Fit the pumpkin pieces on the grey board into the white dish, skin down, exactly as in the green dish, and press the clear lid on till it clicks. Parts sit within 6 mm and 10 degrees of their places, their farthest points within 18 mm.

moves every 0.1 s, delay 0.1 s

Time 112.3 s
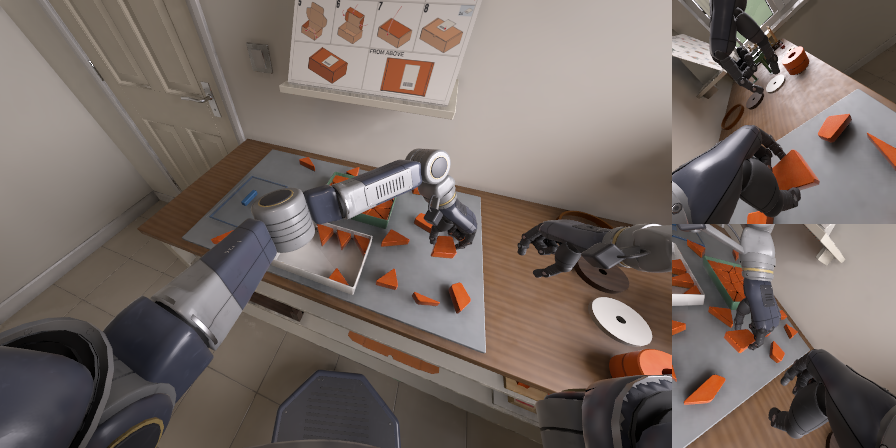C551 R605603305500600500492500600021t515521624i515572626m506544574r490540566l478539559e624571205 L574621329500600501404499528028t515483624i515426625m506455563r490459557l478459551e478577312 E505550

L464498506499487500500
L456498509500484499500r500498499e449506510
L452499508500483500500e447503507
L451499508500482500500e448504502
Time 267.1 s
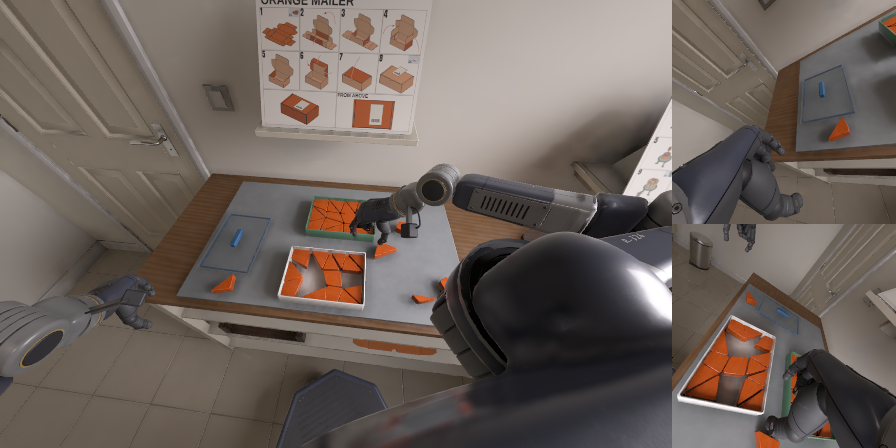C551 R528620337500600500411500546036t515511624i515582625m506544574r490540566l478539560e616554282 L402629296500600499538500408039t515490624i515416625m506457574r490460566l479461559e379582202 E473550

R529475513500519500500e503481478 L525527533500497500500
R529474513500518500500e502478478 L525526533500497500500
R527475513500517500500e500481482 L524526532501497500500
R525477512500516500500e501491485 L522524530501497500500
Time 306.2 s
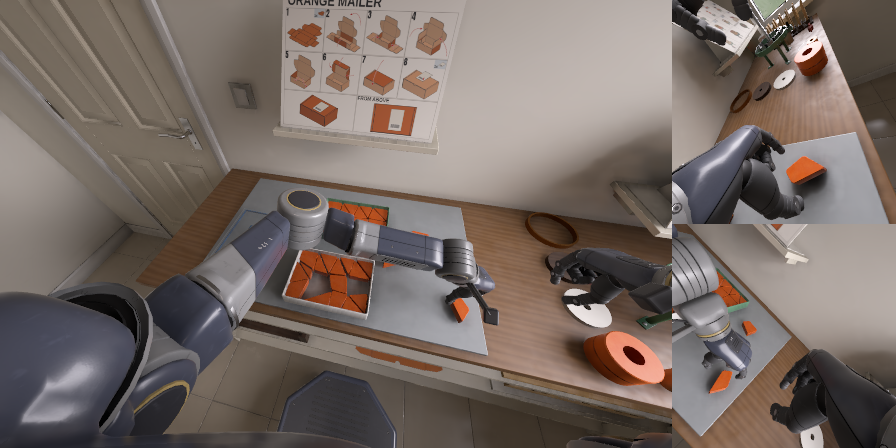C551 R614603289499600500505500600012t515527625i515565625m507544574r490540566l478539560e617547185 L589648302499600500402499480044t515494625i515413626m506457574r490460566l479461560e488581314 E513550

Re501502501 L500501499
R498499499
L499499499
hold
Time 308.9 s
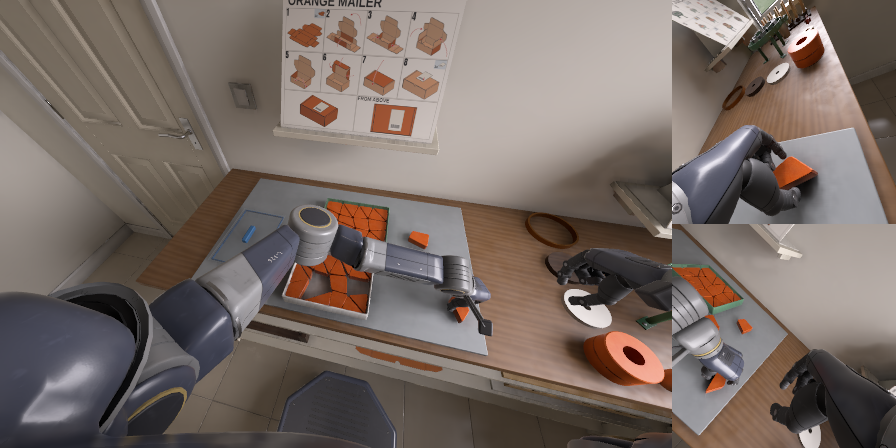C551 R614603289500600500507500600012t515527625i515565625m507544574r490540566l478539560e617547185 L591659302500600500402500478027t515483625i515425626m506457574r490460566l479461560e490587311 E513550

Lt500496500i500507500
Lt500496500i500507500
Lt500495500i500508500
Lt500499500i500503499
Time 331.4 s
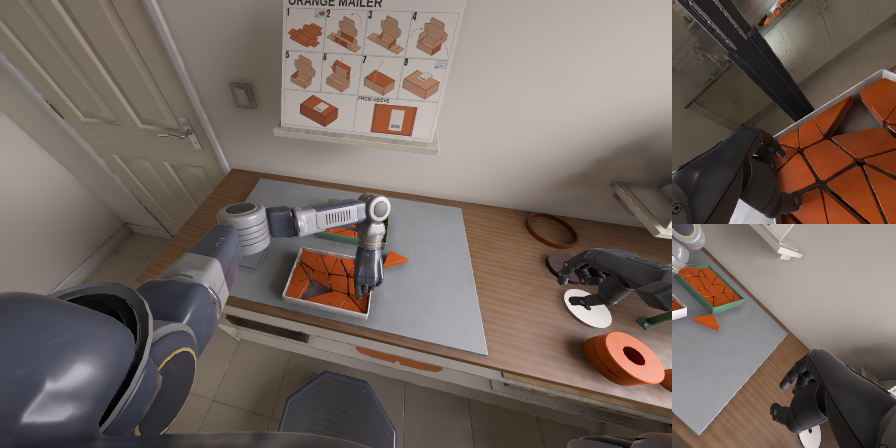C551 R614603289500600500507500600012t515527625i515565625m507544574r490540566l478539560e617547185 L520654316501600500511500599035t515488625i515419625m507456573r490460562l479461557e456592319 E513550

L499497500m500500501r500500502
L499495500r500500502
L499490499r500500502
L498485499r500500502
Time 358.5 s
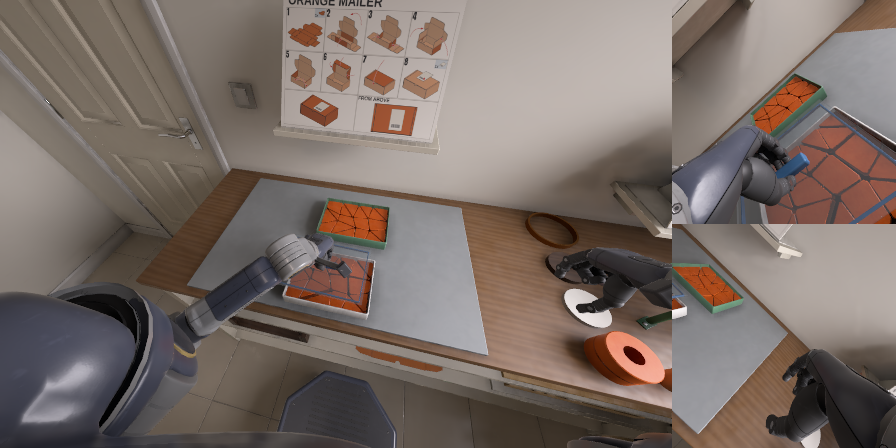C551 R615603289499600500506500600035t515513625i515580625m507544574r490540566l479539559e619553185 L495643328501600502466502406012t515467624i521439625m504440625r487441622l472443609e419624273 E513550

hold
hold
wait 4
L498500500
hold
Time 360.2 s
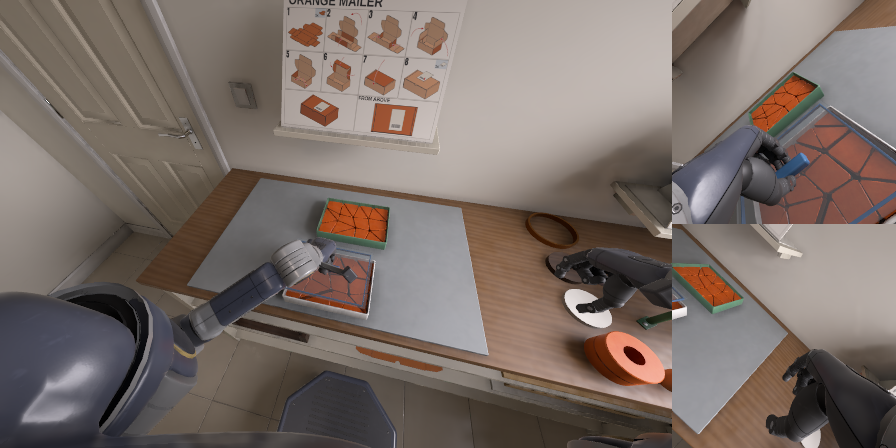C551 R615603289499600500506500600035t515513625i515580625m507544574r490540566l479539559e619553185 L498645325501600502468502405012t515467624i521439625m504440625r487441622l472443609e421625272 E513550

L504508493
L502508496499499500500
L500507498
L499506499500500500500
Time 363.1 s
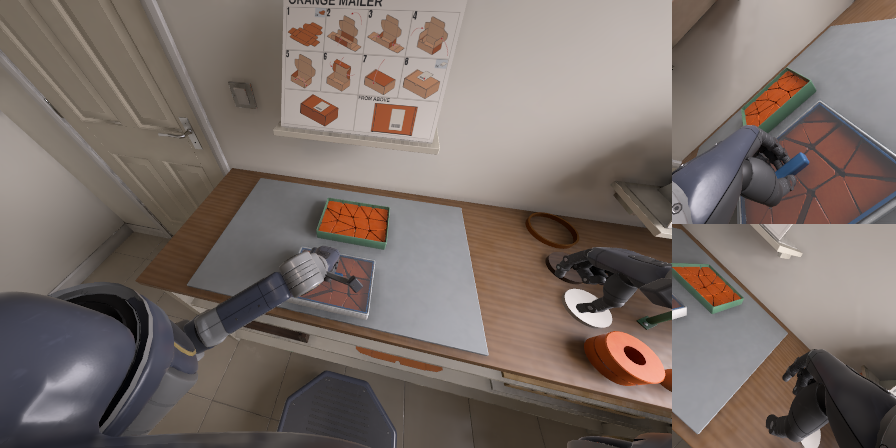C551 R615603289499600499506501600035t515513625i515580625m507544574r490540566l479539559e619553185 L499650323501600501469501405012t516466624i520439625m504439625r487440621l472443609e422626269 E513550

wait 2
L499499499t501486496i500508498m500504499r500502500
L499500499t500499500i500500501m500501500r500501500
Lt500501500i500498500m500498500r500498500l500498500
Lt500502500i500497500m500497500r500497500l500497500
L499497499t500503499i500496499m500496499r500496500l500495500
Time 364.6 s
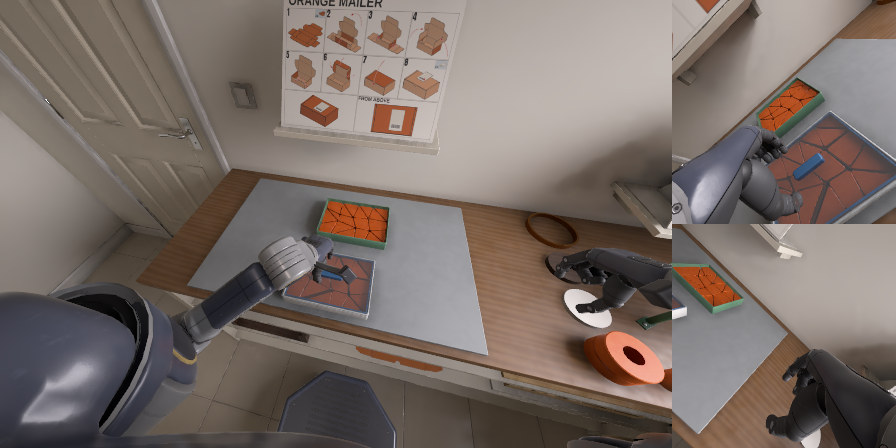C551 R615603289499600500506500600035t515513625i515580625m507544574r490540566l479539559e619553185 L493630318501600502469502405060t515490624i521416626m504415625r487416622l473413609e423625276 E513550

L491483494
L495492497
hold
hold
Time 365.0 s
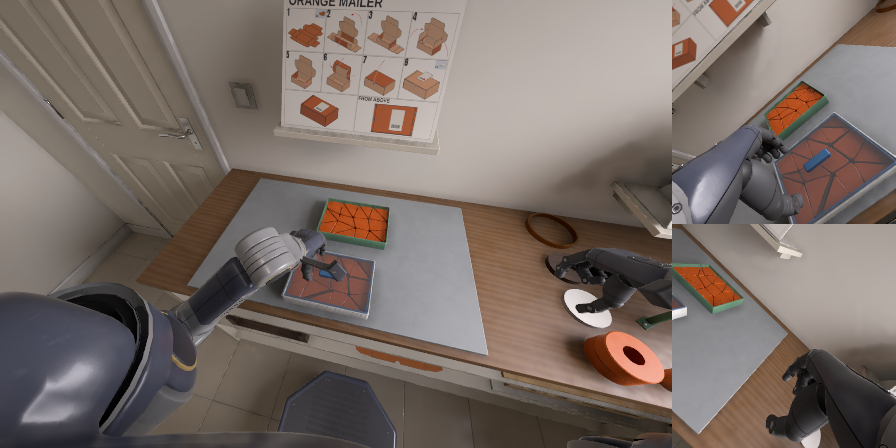C551 R615603289499600500506500600035t515513625i515580625m507544574r490540566l479539559e619553185 L490623316501600501469502405060t515491624i521416626m504415625r487416622l473413609e424624278 E513550

L499500499
hold
hold
hold
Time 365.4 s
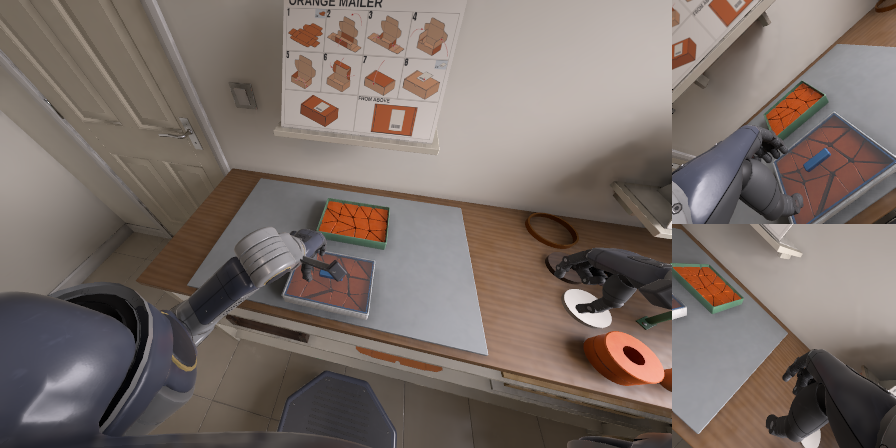C551 R615603289499600500506500600035t515513625i515580625m507544574r490540566l479539559e619553185 L490623316501600501469501405060t515491624i521416626m504415625r487416622l473413609e424624279 E513550

hold
hold
hold
hold
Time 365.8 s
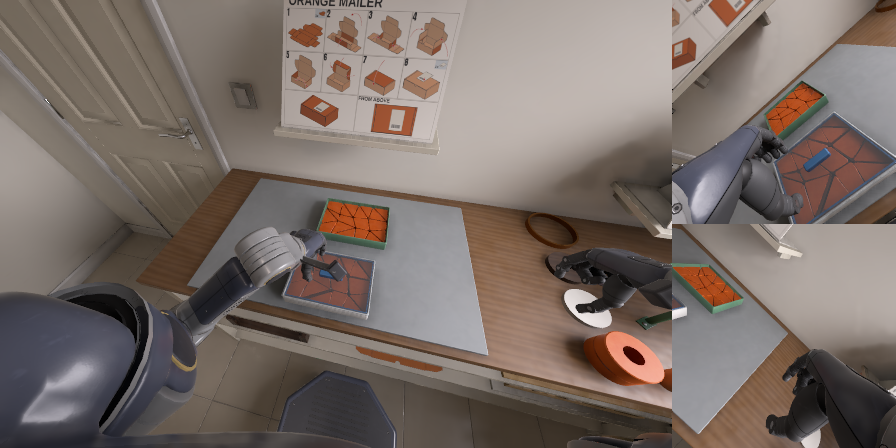C551 R615603289499600500506500600035t515513625i515580625m507544574r490540566l479539559e619553185 L490623316501600501469501405060t515491624i521416626m504415625r487416622l473413609e424624279 E513550

done
